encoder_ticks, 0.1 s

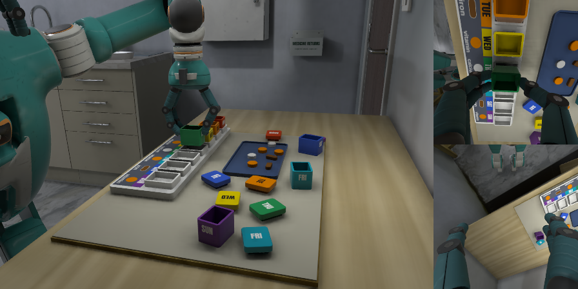R joints 153 54 -77 99 131 -101 -6, 370 -36 307, 0 0 -100, 0 100 0, 126, tips 0 -75 146, 12 74 147, -12 74 147. L joints 111 114 -79 132 -74 84 69, 357 362 81, 1 0 -100, 89 45 1, 41, tips 0 29 145, 12 -29 146, -12 -29 146. Torso joints 384. Base. Camera 923 -162 310, -65 69 -33, 73 68 -3
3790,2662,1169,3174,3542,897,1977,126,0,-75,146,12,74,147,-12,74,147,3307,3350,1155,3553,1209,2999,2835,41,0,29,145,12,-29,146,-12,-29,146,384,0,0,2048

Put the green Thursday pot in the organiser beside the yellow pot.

3790,2661,1169,3174,3542,897,1977,126,0,-75,146,12,74,147,-12,74,147,3303,3348,1153,3551,1206,2996,2835,27,0,12,140,12,-16,143,-12,-15,143,384,0,0,2048
